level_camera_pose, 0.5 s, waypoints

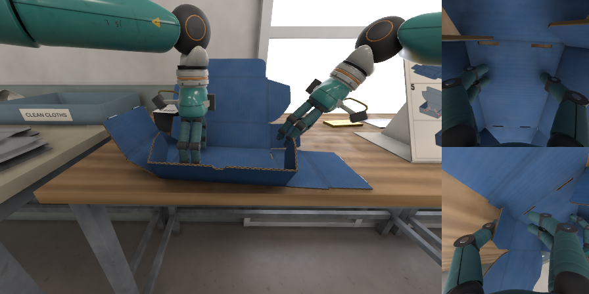R 169 159 382, -52 85 10, -62 -29 -73, 41, tips 0 -30 146, 12 28 146, -12 28 146. L -53 182 343, 0 100 0, 11 0 99, 86, tips 0 51 145, 12 -52 146, -12 -52 146. Base. Head -1 26. Camera 200, 0 44 90, 100 0 0
R542540346448585510438471427041t500500500i500500500m500500500 L487545336500600500511500599086t500500500i500500500m500500500 B500500500 E500500

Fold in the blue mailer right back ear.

R526534341466590526406469482040t500501500 L487549335500600500511500599083t500500501i500503501m500503501
